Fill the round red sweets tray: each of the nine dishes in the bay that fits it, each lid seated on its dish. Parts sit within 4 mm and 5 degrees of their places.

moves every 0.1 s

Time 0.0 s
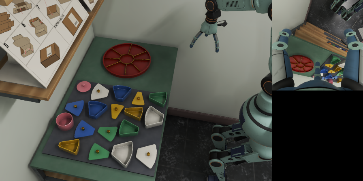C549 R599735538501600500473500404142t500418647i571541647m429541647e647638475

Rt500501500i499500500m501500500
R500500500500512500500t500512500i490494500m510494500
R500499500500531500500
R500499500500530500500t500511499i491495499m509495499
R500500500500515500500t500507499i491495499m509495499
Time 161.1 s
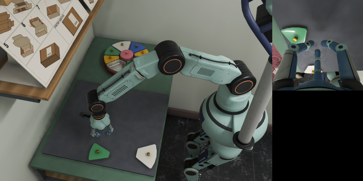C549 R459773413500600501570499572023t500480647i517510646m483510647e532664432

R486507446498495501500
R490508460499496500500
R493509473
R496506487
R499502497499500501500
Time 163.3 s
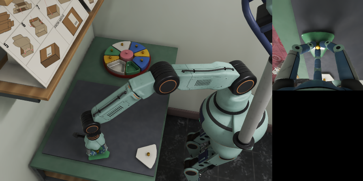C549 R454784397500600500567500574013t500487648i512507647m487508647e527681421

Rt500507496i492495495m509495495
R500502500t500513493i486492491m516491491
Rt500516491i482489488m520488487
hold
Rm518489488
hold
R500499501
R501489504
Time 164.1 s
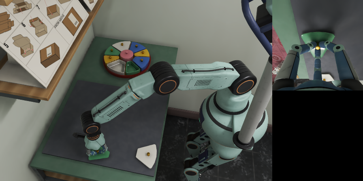C549 R454784397500600500567500574010t500488646i511507646m489507646e527681421

R503478510500498500500
R508476526500490500500
R513481544500481500500
R516486556500475500500
R518490561501473500500
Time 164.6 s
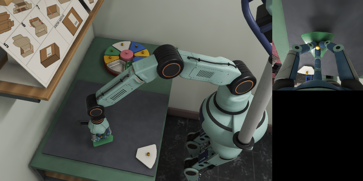C549 R459774415500600499546501589010t500488646i511506646m489507646e531665432

R519493562501473500500
R519494562501473500500
R519494563501472500500
R519494563501472500500
R519495563501472499500
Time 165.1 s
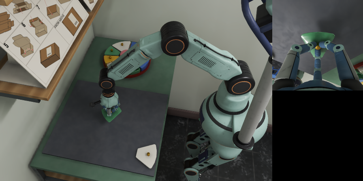C549 R469771449499600500496500600010t500488646i511506646m489507646e537653449

R518496563501472499500
R519496564501471500500
R519497564501471500500
R519498564501471499500
R519499564501471499500
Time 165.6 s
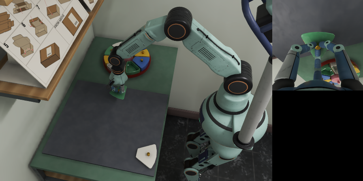C549 R479769483500600500446500584010t500488646i511506646m489507646e543649466

R519500564501472500500
R519501563501472500500
R519501562501472500500
R519501561501472500500
R517501557501474500500
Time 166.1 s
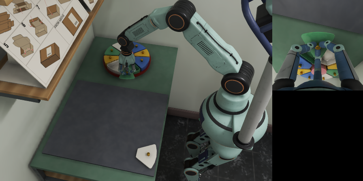C549 R489769518499600499411500545010t500488646i511506646m489507646e547651483

R515503551501478499500
R511505538501484500500
R508506525501490500500
R504503512
Ri482491489m517488489
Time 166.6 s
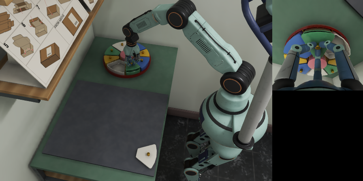C549 R495771536500600500402500520010t500488646i511506646m489507646e549656493

hold
hold
R500505499
R500510499501500499500
R500512499
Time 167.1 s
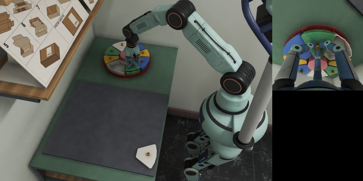C549 R495774536500600500402500521010t500488646i511507646m489507646e548658493

R500511500501500500500
R500507500
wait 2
Rt500507497i491495495m510494495
Rt500500501i499500500m501500500
Rt500498500i502501500m498501500
Rt500496500i503502500m496502500
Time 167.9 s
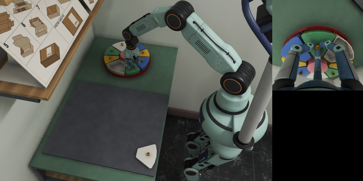C549 R495776536500600501402500521012t500487647i512508646m487508647e548659493

Rt500496499i503502499
Rt500496500
Ri502501500m497501500
R500495498t500497500m497502500
R501484495
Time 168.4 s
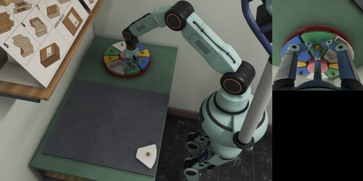C549 R495776535501600501402500521020t500483646i515509646m484509646e548658493

R503478484t500498500m499501500
R505481464500499500500t500499501i501500501
R507488448499498500500
R508493438499498500500
R509497437499498500500
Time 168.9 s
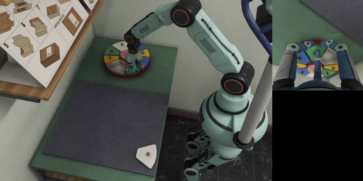C549 R498768514500600501402500519023t500481647i516510646m483510646e552645480

R509499436499497500500
R509499436
R509500436499498499500
R509500435499497499500
R508501436
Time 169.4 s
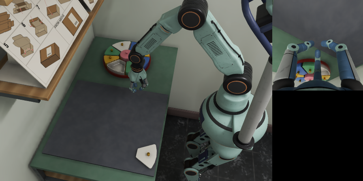C549 R503767479500600501401500514023t500481647i516510647m483510646e555636463

R509502436499498500500
R509503436499497500500
R509504435
R509504435499498500500
R509505434499497500500
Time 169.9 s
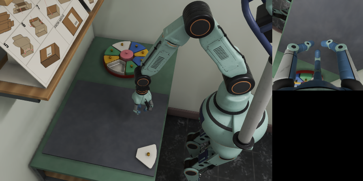C549 R509769444500600501401500510023t500481647i516510647m483510646e556633447

R509506435498497500500
R508506435498498500500
R508506435499498500500
R508507438499498500500
R508508442498498500500
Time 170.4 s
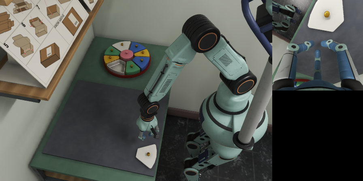C549 R514772413500600501400500506023t500481647i516510647m483510646e556635429

R507508451498498500500
R505509464
R502507479
R500504492
R500501498
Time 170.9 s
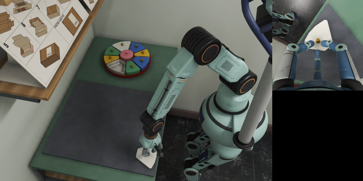C549 R517776394500600500400500504023t500481647i516510647m483510646e555639420

hold
hold
R499509500500499499500
R499517499
R499519499501499500500
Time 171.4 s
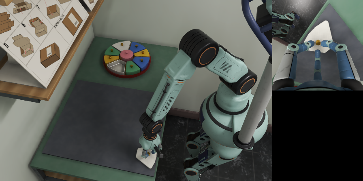C549 R517779393501600500400501503023t500481647i516510647m483510646e553642419

R500517500
R500511500
hold
Ri501500500
Rt500499500
Rt500505500i496498500m503498500
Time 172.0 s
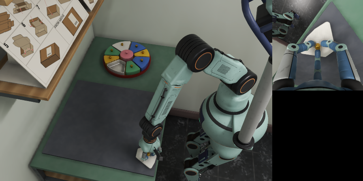C549 R516784393500600500400500502023t500481646i517509646m483510646e550645417

hold
hold
Rt500505500i496498500m503498500
Rt500505500i496498500m503498500
Rt500499500i498499500m503498501
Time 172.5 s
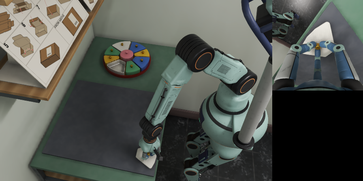C549 R517784393500600500400500502013t500487647i512507647m486508647e551644417

Rt500503499i496497498m503498499
Rt500509495i489493493m510494494
Rt500515492i483490489m516491489
Rt500516491i481489487m517490488
Ri482490488m517490489
Rt500514493
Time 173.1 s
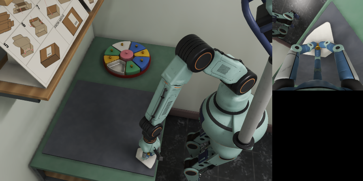C549 R516784393500600500400500502010t500488646i511506646m488507646e550645417

hold
hold
R500498500
R499489503
R498479508500502500500
R493477525500508500500
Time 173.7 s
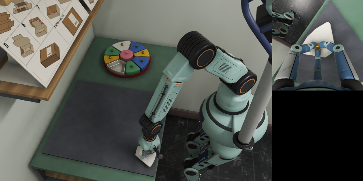C549 R516779395500600500400500503009t500489646i511506646m488507646e553642419

R487480542500515500500
R484487553500520500500
R483491559500523500500
R483493561500523500500
R482493561500523500500
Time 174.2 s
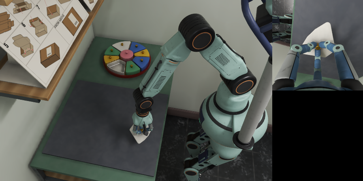C549 R508772422500600499408501539009t500489646i511506646m488507646e553636436

R482494561501523500500
R482495562501524500500
R482495560501523500500
R482495561501523500500
R483496561501523500500
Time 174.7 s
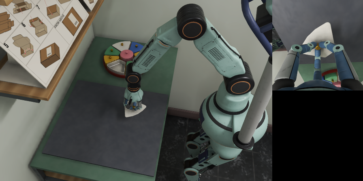C549 R498769455500600499433501574009t500489646i511506646m488507646e551638453

R482497561501523500500
R482498559501523500500
R482499561501524501500
R483499561501523501500
R483500560501523500500
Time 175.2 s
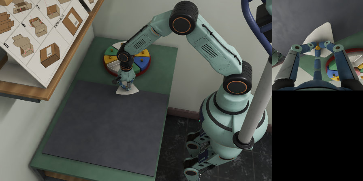C549 R488768488500600499471501596009t500489646i511506646m488507646e547645468

R482500561501524500500
R482501560501523500500
R482501560501523501500
R483502558500522501500
R484502555500521500500
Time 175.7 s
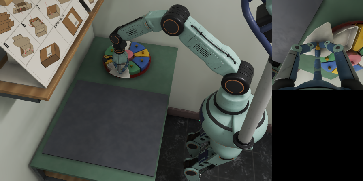C549 R478769521500600499515501599009t500489646i511506646m488507646e542660485

R486503548501518500500
R489505536501513501500
R493506524501507501500
R497504511501503500500
R499501503
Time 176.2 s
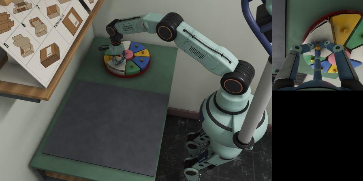C549 R473771538500600500536500593009t500489646i511506646m488507646e539674494

hold
hold
R499503501500498500500i483489490m517490489
R498507501499496500500
R498510501
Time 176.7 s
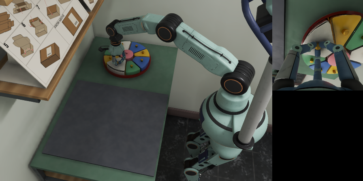C549 R472773538500600499533500594009t500488646i511506646m488507646e539676494

R499509500
R500508500
R500507500
hold
hold
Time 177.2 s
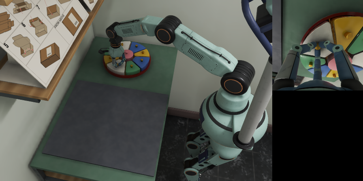C549 R472776539500600499532501595009t500488646i511506646m488507646e538678495

Rt500511494i487492492m513492492
Rt500504499i495497498m505497498
Rt500499500i501500500m499501500
Rt500497500i503502500m497502500
Rt500495500i504502500m496502500
Rt500496500
Rt500496500i503502500
R500495500t500487500i511506500m490506500
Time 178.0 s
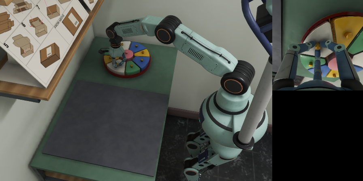C549 R472776539500600499532501595018t500484646i514508646m484509646e538678495

R500485500t500475500i524514500m477514500
R501472500t500473500i524514500m477514500
R504463500t500482500i517510500m485509500
R512461502t500493500i507504500
R527465505
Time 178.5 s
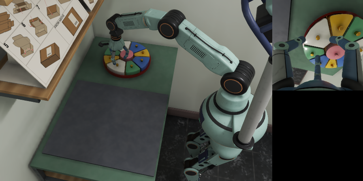C549 R474761539500600500532501595074t500455646i539522646m461523646e542668493

R540472508
R550478509
R555483510
R557485510
R555486510500500499500
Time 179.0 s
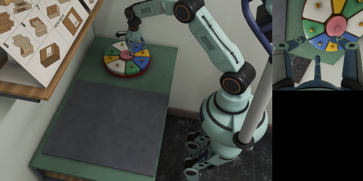C549 R501750544499600499532501595074t500455647i539522646m461523646e558647492

R549488509
R542490507
R531493506
R518496504
R507498502
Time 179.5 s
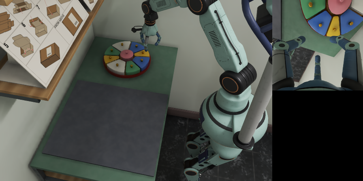C549 R520745548500600499532501595074t500455647i539522646m461523646e569637491

R502500500
hold
hold
hold
hold
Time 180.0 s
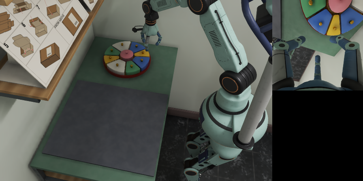C549 R521745548500600499532501595074t500455647i539522646m461523646e569637491

hold
hold
hold
hold
hold
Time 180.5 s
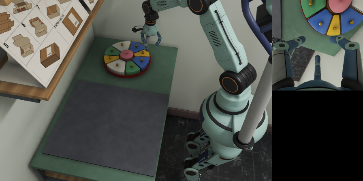C549 R521745548500600499532501595074t500455647i539522646m461523646e569637491

done
